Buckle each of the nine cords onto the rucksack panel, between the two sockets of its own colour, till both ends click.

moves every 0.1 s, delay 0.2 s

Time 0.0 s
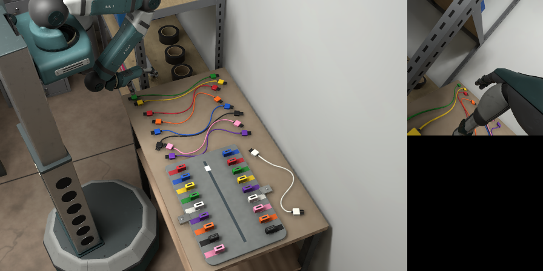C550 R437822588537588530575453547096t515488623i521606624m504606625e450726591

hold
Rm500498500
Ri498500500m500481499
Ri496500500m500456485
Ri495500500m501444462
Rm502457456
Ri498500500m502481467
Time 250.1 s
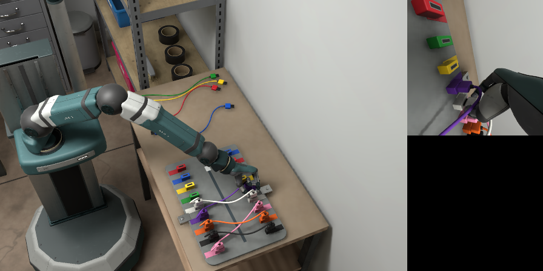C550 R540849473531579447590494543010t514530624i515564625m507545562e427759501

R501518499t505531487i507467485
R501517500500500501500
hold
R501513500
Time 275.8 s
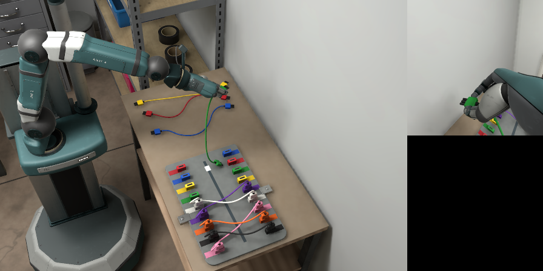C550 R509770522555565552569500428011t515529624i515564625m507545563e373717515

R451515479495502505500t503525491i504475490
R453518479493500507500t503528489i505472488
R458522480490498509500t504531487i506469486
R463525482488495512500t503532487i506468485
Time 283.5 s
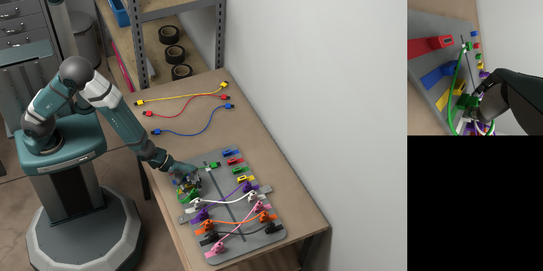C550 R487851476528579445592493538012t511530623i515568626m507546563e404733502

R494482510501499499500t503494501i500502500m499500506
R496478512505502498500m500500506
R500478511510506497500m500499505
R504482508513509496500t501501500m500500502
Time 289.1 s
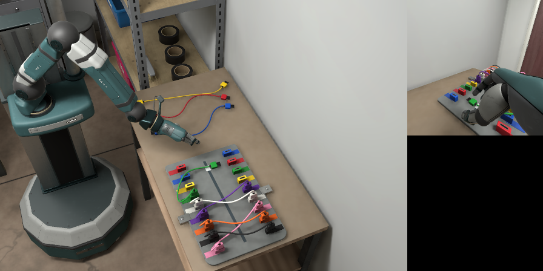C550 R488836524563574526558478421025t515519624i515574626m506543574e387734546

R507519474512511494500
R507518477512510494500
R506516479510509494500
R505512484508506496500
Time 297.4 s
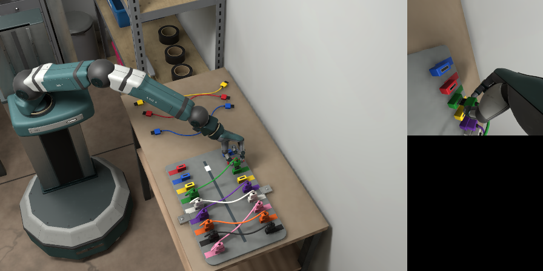C550 R527844505520582446592503539012t516528624i515564625m507545562e411768541

R499503500
R499503500
R500504499
R500504499500501499500
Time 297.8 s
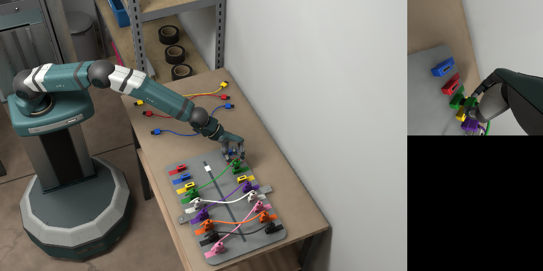C550 R527846505520582446592503539012t516528624i515564625m507545562e412769541

R499503500500501498500
R499503500t502515496i503484495
Rt502518494i503481493
R500503499500500500500t502522493i504478491
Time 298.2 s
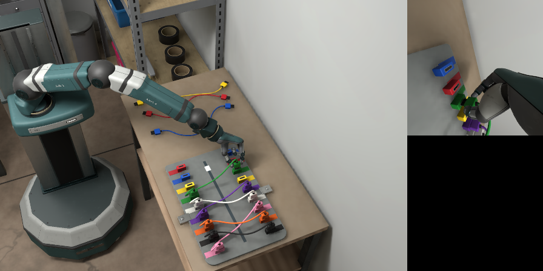C550 R527847505521581446592502539011t516528624i515564625m507545562e412769541

Rt503525492i505475490
Rt503528489i505472488
Rt503531488i503469486
Rt501530488i498469485
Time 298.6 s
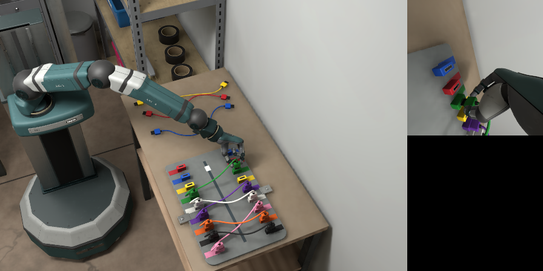C550 R528846505522581446592501539011t517529624i522564625m507545563e412769541

R499504501t503529488
Rt505530488
hold
hold
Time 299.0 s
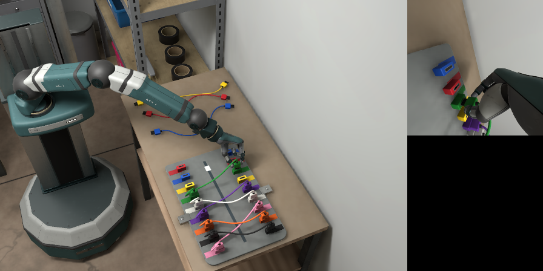C550 R527847505522581446592501539010t515529624i515564625m507545563e412769541

R500505499500500499500
R500507499
R500508498500501498500
R500510498
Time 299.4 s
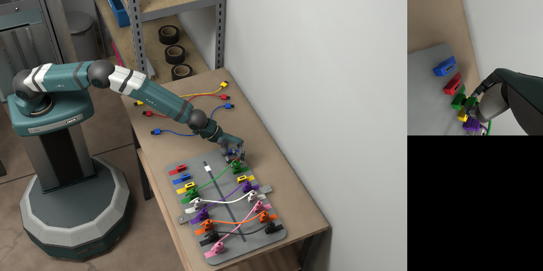C550 R527847505522581446592500538010t516529624i515564625m507545563e412769541

R500510498500501498500
R500512499
R500514499500500499500
R500515499500500499500
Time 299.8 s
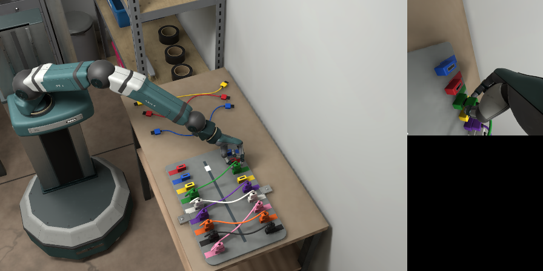C550 R527848505525580445593497537010t515529624i515564625m507545563e412769541

R500517499500501499500t505530487i506470486
R501518499
hold
hold
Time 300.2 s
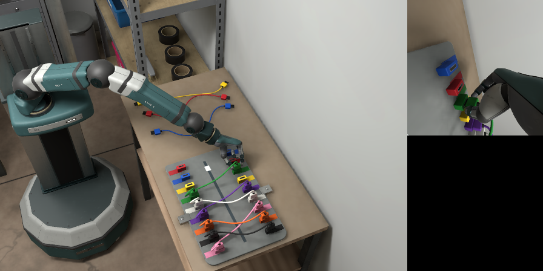C550 R527850505527579445593494537010t513530623i515564625m507545563e412769541

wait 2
R500508499t503518494i503481493
R500504499500500501500t501503499i501496499
R500502499t500498500i500501500
R500501499t500496500i500503500
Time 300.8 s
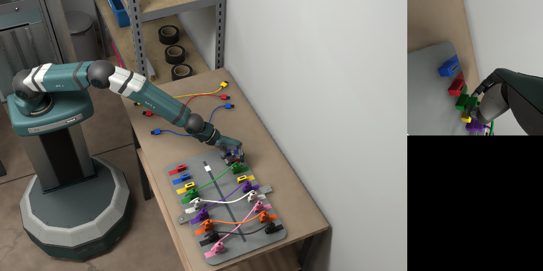C550 R527850505527579445593494537010t512530623i515564625m507545563e412769541

R500500499t500491501i500507500m500499502
R500497500t502490501i500508500m500499505
R497488505t502493501i500507500m500499506
R494480512501499500500t502497501i500502500m500500506
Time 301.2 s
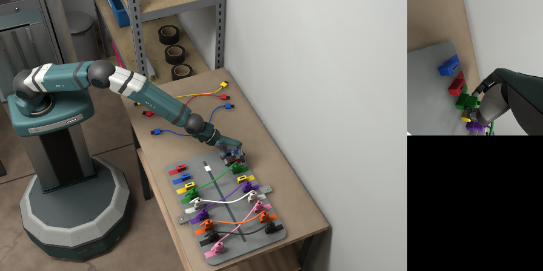C550 R527850504526579445593495537016t512526623i515569625m507545563e411769541

R491476522504501498500m499500506
R491478530509503497500m499500505
R493484535513506496500
R494492536516508495500m500500502
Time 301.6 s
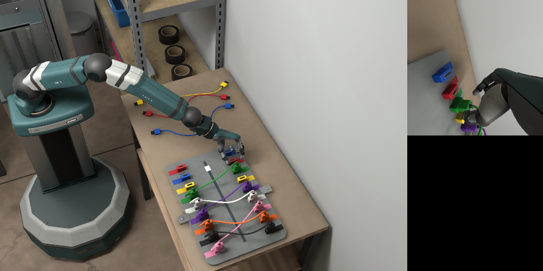C550 R525843510527580447593493537025t514519624i515574625m507544570e409761543

R495498535517508495500t501500500
R496500536517508495500
R496501536517508495500
R496502536517507495500
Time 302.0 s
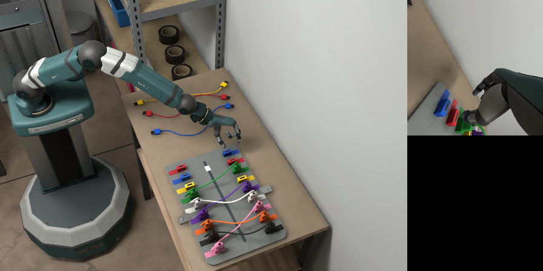C550 R522839525529588463595479524025t514519624i515574625m506544574e405753549

R496503536517507495500
R495503536518507496500
R495504536518507497500
R495504536518507497500
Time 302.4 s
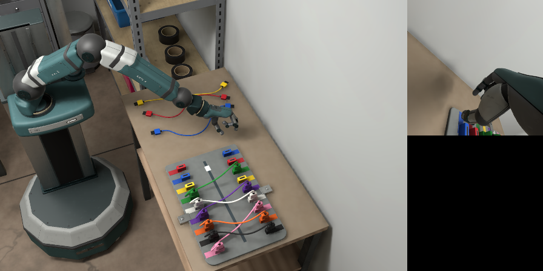C550 R521840541533593483594468506025t515519624i515574625m506544574e404750554

R496504536518506497500
R496504535518506497500
R495504536518506497500
R495504536518506497500
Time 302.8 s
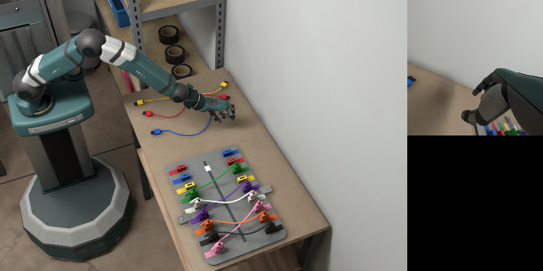C550 R519842557537593504592464487025t515519624i515574625m506544574e403749559

R495505536519506498500
R495506535519505499500
R496505535518505499500
R496505536518505499500
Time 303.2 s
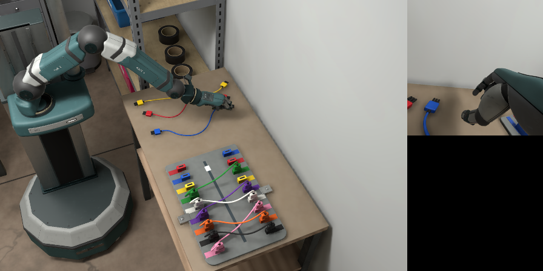C550 R517843574542587526589467469025t515519624i515574625m506544574e404749564

R495506536519505500500
R495506536519504500500
R495506536518504500500
R496507535519504500500
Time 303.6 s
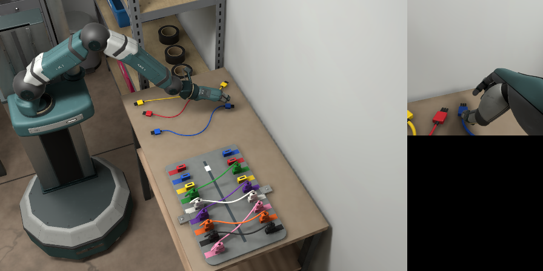C550 R516845589545577546586477454025t515519624i515574625m506544574e405751569

R496510534518504501500
R496511530516503501500
R497511523512502501500
R498509517508501501500
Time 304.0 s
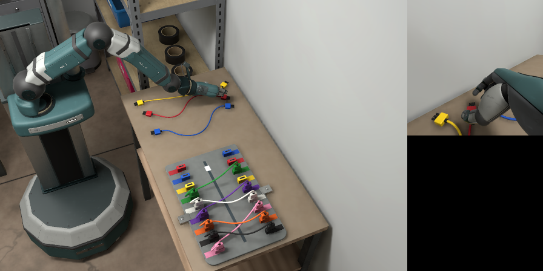C550 R514848605548562562583491445025t515519624i515574625m506544574e406755575

R498506509505501501500
hold
hold
hold
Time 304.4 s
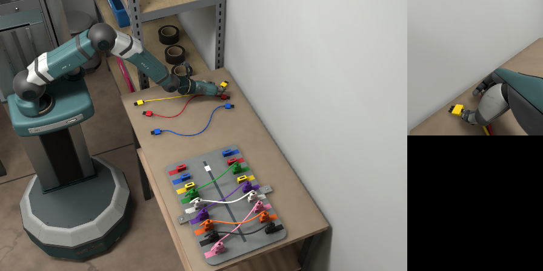C550 R513852613549554569582500442025t515519624i515574625m506544574e408759579

R504504506499499500500
R507509512499498500500
R510514516499498500500
R512514518499498500500
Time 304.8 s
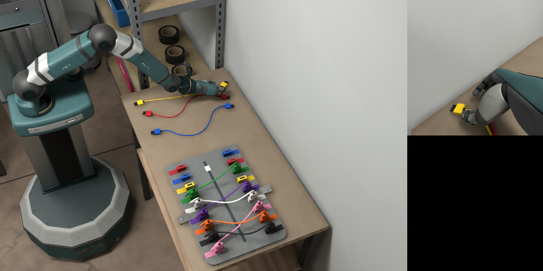C550 R514853615548554569582500443025t515519624i515574625m506544574e408760579

R510512516500498500500
R507508511500499500500
R503504505
hold
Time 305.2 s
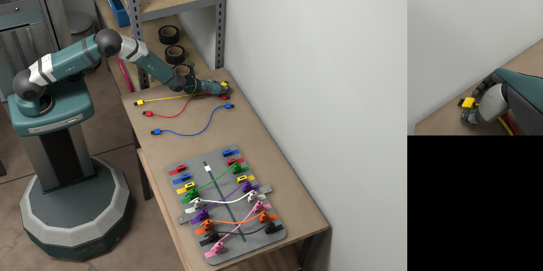C550 R518859622545554571584500446025t515519624i515574625m506544574e411768583

hold
Rt499505500i500496500
hold
Ri500496500
Rt499504500i500496500
Rt499504500i500496500
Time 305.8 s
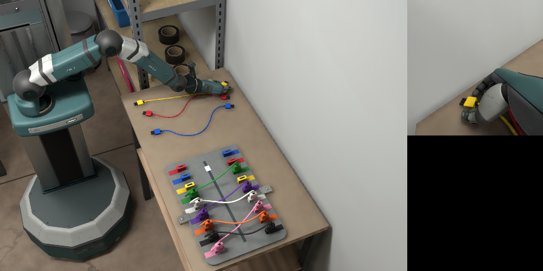C550 R519859622545554571584500446021t516522624i515572625m506544574e412769583

Rt499504500i500495500
Rt499504500i500495500
Rt499505500i500495500
Rt499505500i500495500
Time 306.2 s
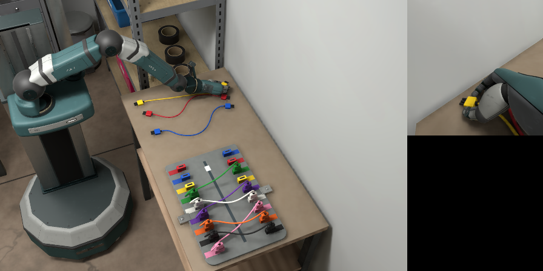C550 R519859622545554571584500446015t516526625i516568626m506544574e412769583

Rt499501500i500498500
Rt500512496i501487496m500500499
Rt501524491i503475490m500500497
Rt502533486i505468485
Rm500500497
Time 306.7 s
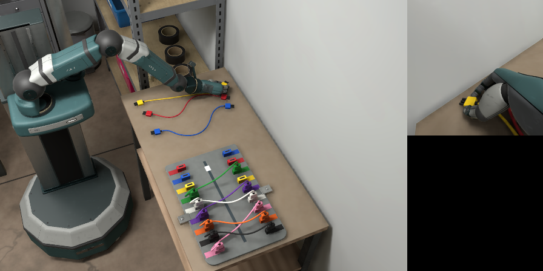C550 R519859622545554571584500446011t516529624i516565625m506544573e412769583

Ri506469486m500500497
Rm500500497
Rm500500497
hold
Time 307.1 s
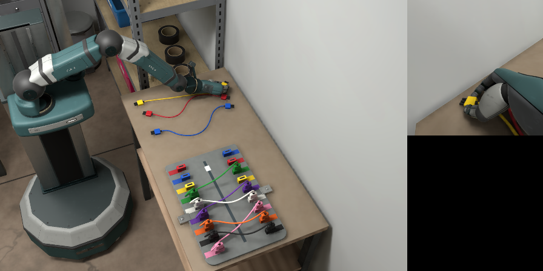C550 R519859622545554571584500446009t516530624i516564625m506544570e412769583

Rm500500497
R498496499
R494487498
R489474496499500500500t503529488i505471487m500500497
R484463495t502522492i504478492
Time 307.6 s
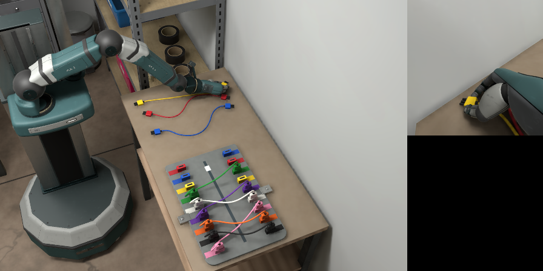C550 R519859622545554571584500446009t516530624i515564625m506544566e412769583

R480457494499500501500t501516495i502483495
R477454494499499501500m500501498
R475453493498499501500t502520494i503480493m500501499
R473454493t502523492i504476491
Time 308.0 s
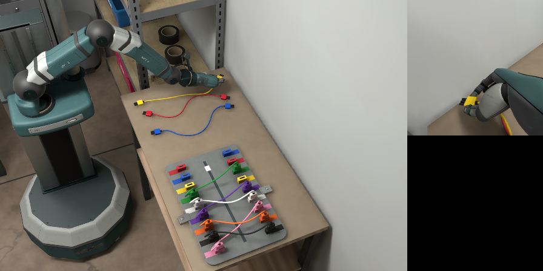C550 R512845620545555570584500446010t516530624i516565625m506544563e405755581

R471455492499499501500t503526490i505473489
R469457492499499501500t503529488i504471487
R468457491498499501500t503532486i506468485
R468458491
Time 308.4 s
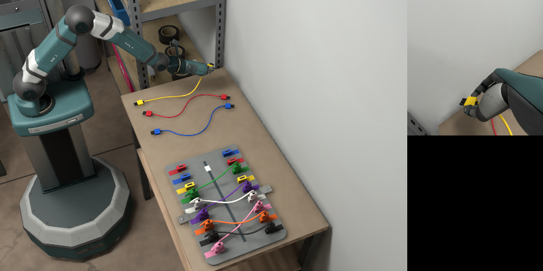C550 R501825616544557569585500447010t516530624i515565625m506545562e390737577

R467458492499499502500
R467457492499499502500
R467458491498499501500
R468458491498499501500
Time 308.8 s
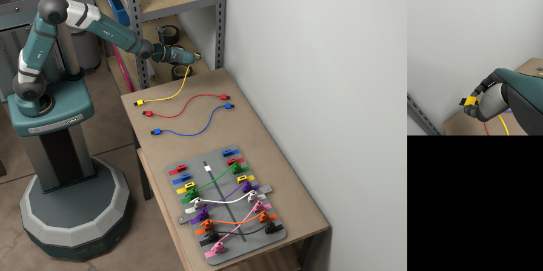C550 R487807612543559568585500447010t515531624i516565625m506545562e372724572

R468458491
R467457491499500502500
R467457491498499502500
R469457491t505531486
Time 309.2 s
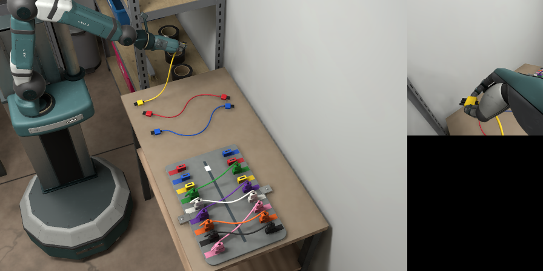C550 R473789608542561567585499448010t515531624i516565625m506545562e351717566

R473455492499500501500
R477452492499500501500
R494455493499501501500
R518462494499502500500
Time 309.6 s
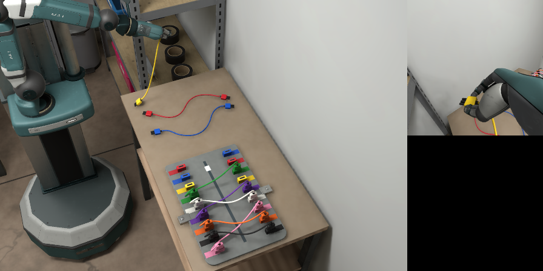C550 R460770603540563566585500448010t516531624i516565625m506545562e330715561

R538472495500503500500t503528489i504471487
R548481494500503500500t502523492i503475491
R548487494500503500500t503527490i504472488
R545491493500503500500t503530488i504469486
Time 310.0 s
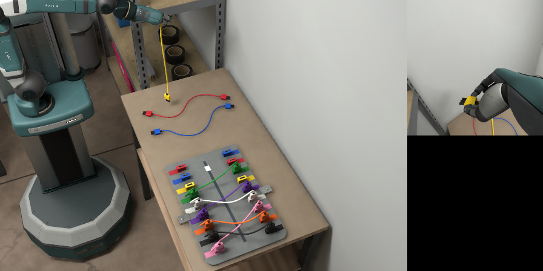C550 R465754600542564564584500446010t516531624i517565625m506545562e332715561

R538493494500503499500t504532487i506468486
R527495495
R516496496i505468485
R507498498t503528488i505471487
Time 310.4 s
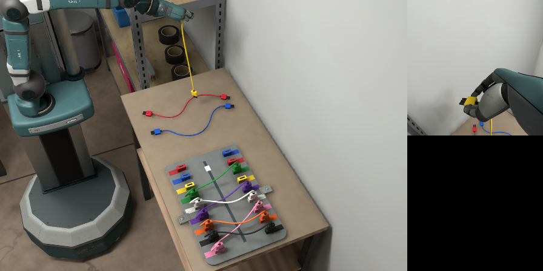C550 R484750598544565562582500442010t516530624i516565625m506545562e349716565

Rt502521493i503477492
Rt501514496i502485495
hold
hold
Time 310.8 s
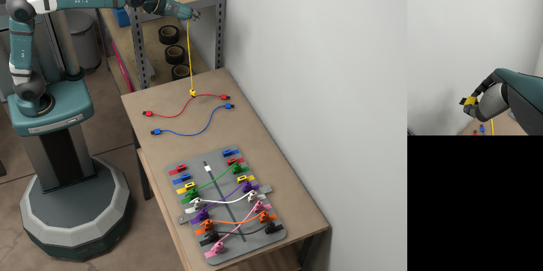C550 R489749597545565562581500442010t517530624i515565625m506545562e353717565

B506500500
B519500500
B534500500
B546500500
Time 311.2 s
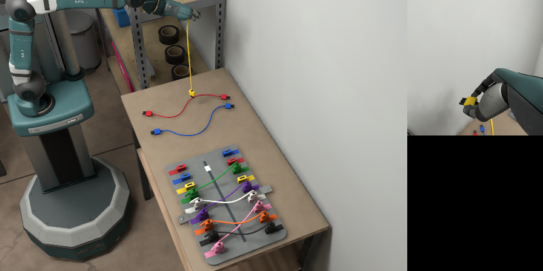C550 R489748597545565562581499441011t517529624i515565625m506545562e353717564

B554500500
B557500500
B556500500
B552500500
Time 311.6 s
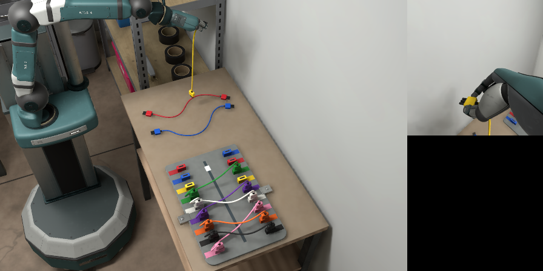C550 R496749580545564562581500441011t517529624i515565625m506545562e360717547

B542500500
B529500500
B513500500
hold
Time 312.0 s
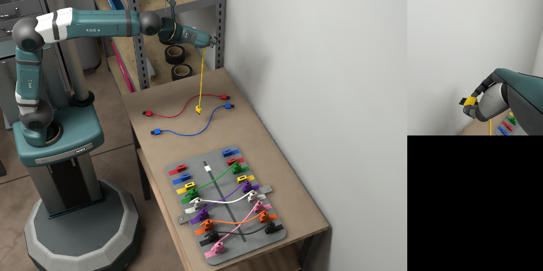C550 R504749559545564562581500442011t517529624i515565625m506545562e368717527

Rt500515495
hold
hold
hold
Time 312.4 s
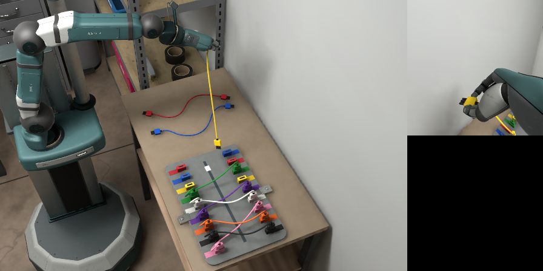C550 R505748557545564562581500442011t517529624i515565625m506545562e370717524

hold
hold
hold
hold
